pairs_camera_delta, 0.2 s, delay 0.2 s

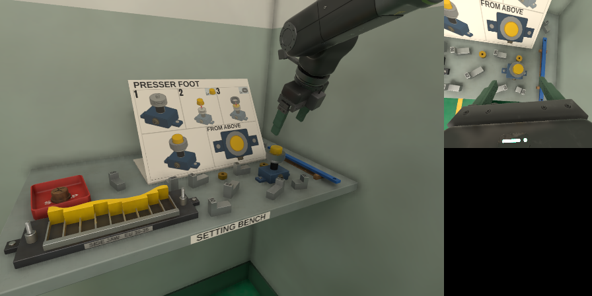R 171 -65 621, -14 66 74, 77 -39 50, 90. Camera 331, 3 -94 -34

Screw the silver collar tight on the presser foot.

position x=+1 y=-2 z=-6 rotation rx=+3.1 ry=-0.8 rz=+0.2
